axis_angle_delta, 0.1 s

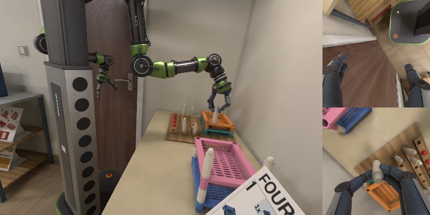R 361 -564 212, 1 1 -100, -2 100 1, 12, tips 0 -14 144, 12 15 146, -12 14 146. L 208 207 164, 29 -3 -96, -95 9 -29, 126, tips 0 75 145, 12 -74 147, -12 -74 147. Base. Camera -393 -795 437, 75 59 -31, 64 -76 8

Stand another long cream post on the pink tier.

right position: -4.5 -4.9 1.4; rotation: -0.17 0.14 -0.98 2.6; gripper: 0.0; thumb: 0.0 1.8 -0.8; index: 0.0 -1.6 -0.7; middle: 0.0 -1.5 -0.6
left position: 0.0 0.0 0.0
base: 0.0 0.0 0.0
